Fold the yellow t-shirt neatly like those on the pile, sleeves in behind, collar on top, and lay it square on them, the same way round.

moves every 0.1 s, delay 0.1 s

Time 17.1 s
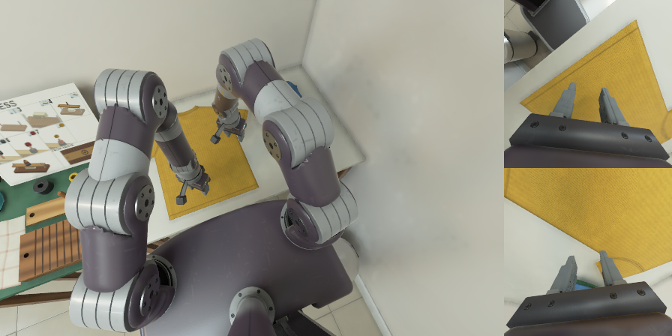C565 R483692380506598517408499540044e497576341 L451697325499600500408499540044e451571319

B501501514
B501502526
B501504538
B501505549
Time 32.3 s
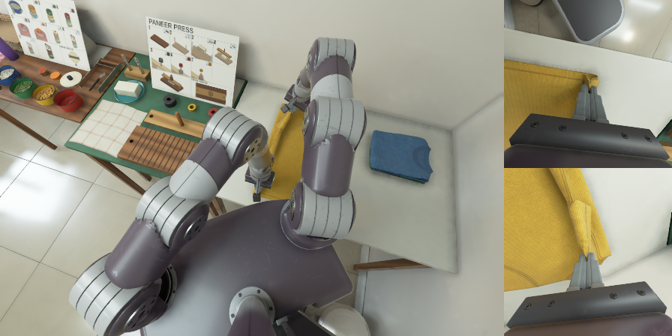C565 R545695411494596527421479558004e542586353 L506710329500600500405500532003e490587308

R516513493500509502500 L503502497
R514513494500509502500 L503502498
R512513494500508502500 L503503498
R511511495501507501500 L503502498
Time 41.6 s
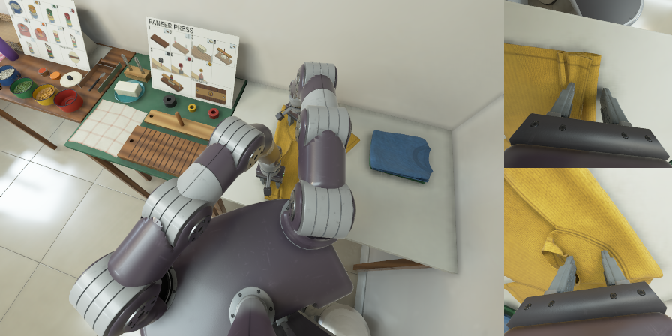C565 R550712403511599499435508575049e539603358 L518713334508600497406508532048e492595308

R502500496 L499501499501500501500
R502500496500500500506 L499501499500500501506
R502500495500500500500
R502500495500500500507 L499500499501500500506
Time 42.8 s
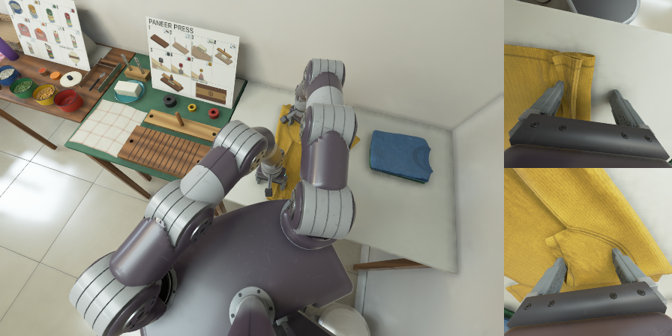C565 R553712399508600501435505576086e542600357 L518715334505600499406505533085e493597307

R502500495 L503500498500500500500
R502500496500500500500 L503500498
hold
R501500498
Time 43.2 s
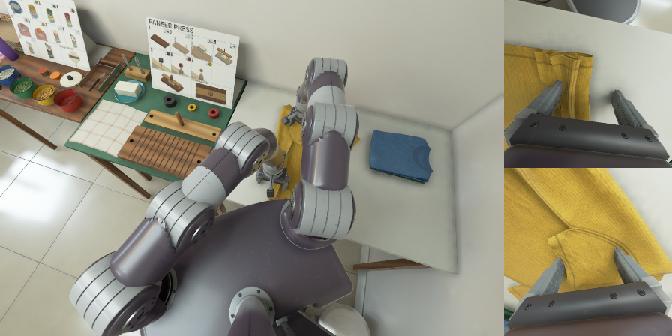C565 R554712398507600502434504575092e543599357 L519715333504600499406505532092e494597307

hold
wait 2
R500497499 L500498499
R500493499500500499497 L500496499
R500490498500500499496 L500494499
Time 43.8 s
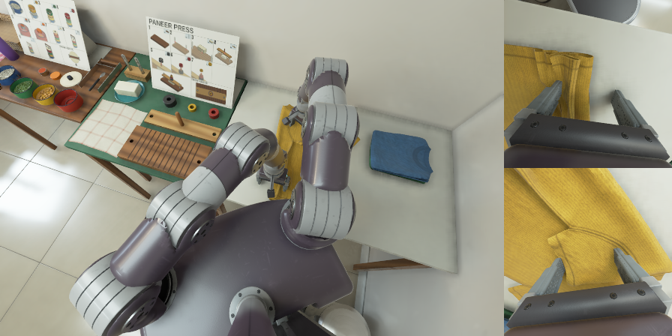C565 R554712398508600501434504575092e543598356 L519715333505600499406505533092e494596307

R500487498500500500490 L500493498
R500485498500500500503 L499492498
R500485497500500500509 L499491499
R500488496 L499490499
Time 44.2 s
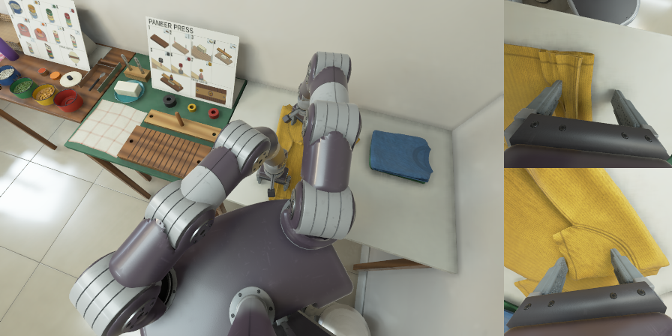C565 R554706397508600502434504575090e542593356 L519711333505600499406505533092e493593306

R501490495500500500496 L500490499500500500497
R502492490499499502500 L500490499
R504493483498497503496 L499491499
R505494473497496504500 L499493498
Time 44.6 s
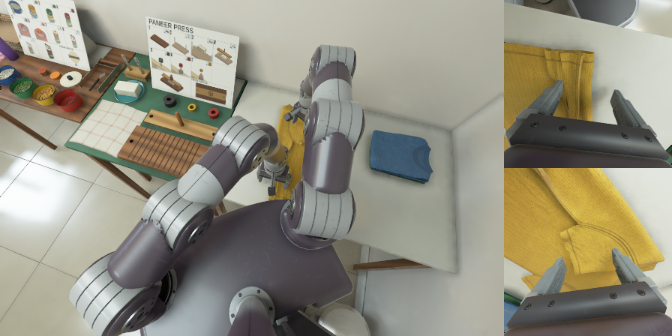C565 R555703394506600501433503575082e544588354 L519708333505600499406505533089e493590306

R507494463496496504496 L500494499500500501489
R509495454496497504500 L499496499501500502500
R509496448497497505496 L498497499501500503490
R508496445497496505500 L498498499501500503500
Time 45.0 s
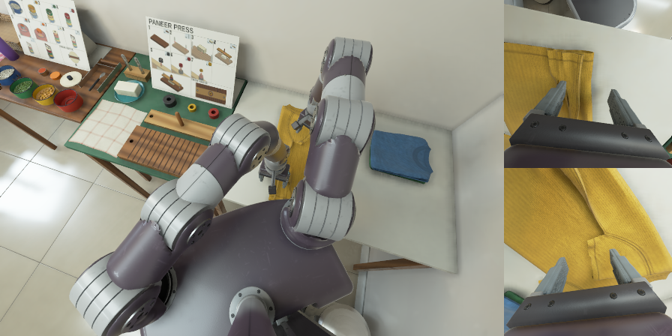C565 R558701378500600496429502571074e551581349 L519706333503600499406503533068e493589305

R508496444496496504496 L498498499501500503491
R506497447496496504500 L497498498501500503500
R503498451496497504500 L497498498501500503490
R501500455496497504500 L497498499502500503500
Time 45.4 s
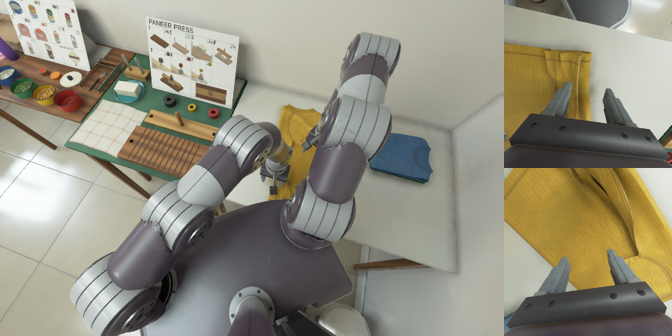C565 R561700356494599492425500566070e558576343 L518705333498600500406498533049e494589305

R500501457496497503495 L497498499502500503491
R499502457495497503500 L497499498501500503500
R498503459495498503500 L497499498501500503493
R497504462496498503500 L498499499501500503500
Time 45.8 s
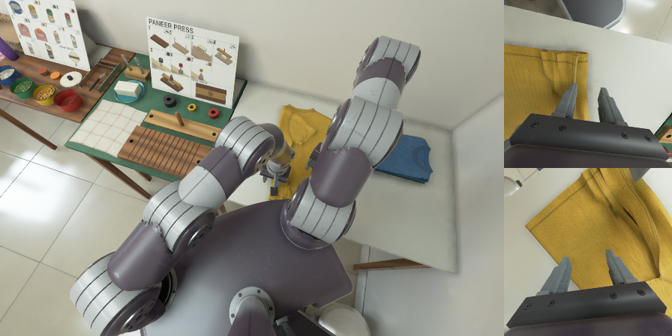C565 R561702337489598486422500563065e564576338 L517705333493600502406493533033e495589304

R497504466497498502496 L499499499501500502500
R497504471497498502500 L499501499
R496505476497498502500 L499503499500500501500
R496505482497498502500 L499504499
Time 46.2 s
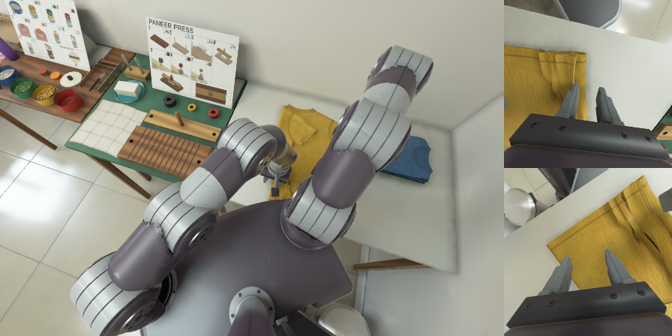C565 R560704324486597481420500561061e569579335 L516706333491600503406490533033e496590304

R496506486497498501500 L499504499500500500497
R497506490 L499505499
R497507493 L499505499
R497507495 L500505499
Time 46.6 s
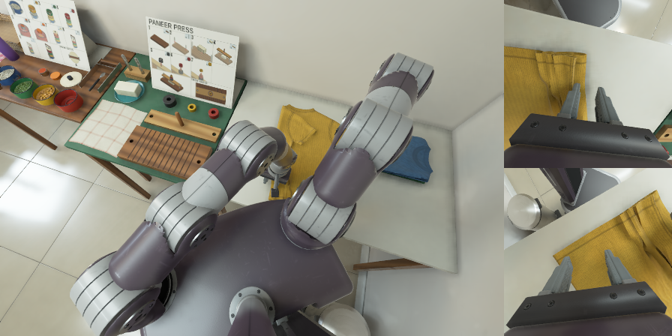C565 R559707318485596478419501559061e570583335 L516708333490599503406490533030e496592304

R498507496 L500504499501500501500
R499506497 L500503499
R500504498 L499502499500500500500
hold
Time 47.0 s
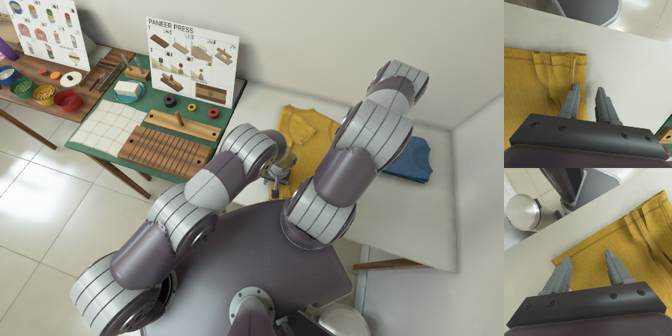C565 R558710317485596477419501559061e570586335 L516710333489599504406489533030e497594304

R499500499
hold
hold
hold
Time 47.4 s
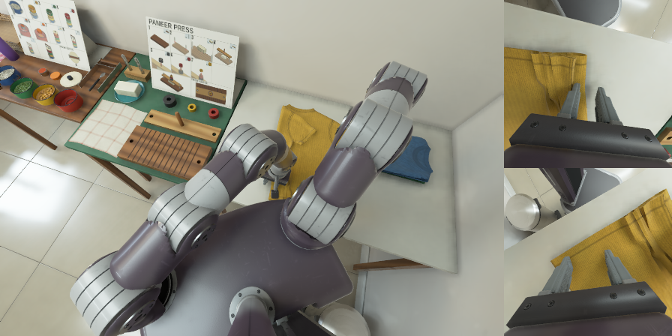C565 R558711317485596477419501559061e570586335 L516710333490599504406489533030e496594304

L500500499
R500500499 L500501499
L499501499
R499501498
L499501499
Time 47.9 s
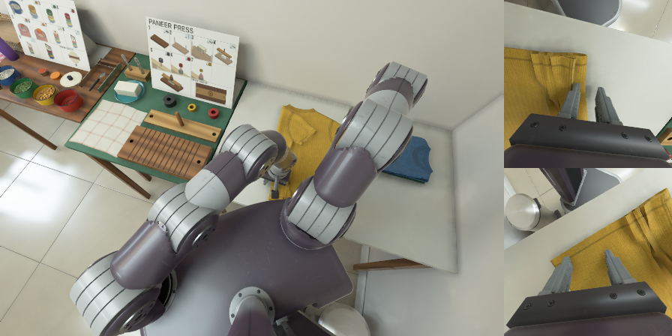C565 R558711317485596477419501559061e570587335 L516711333490599504406489533030e496594304

R499500499
R499500499 L499501499
R499501499
L499501499
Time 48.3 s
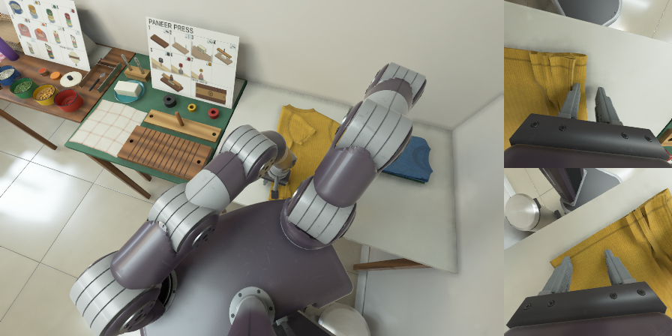C565 R558712317485596477419501559061e570587335 L516711333490599504406489533030e497595304

R500500499
R500500498 L500501499
R499501498 L500501499
L499501499
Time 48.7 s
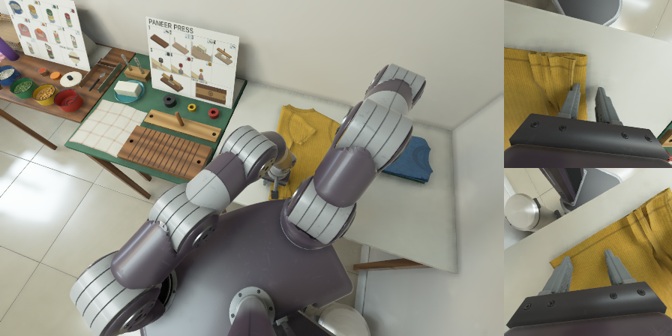C565 R558712317485596477419501559061e570588335 L516712333490599504406489533030e497596304

hold
R499500499 L498501500
R499501498 L497501500
L496501500
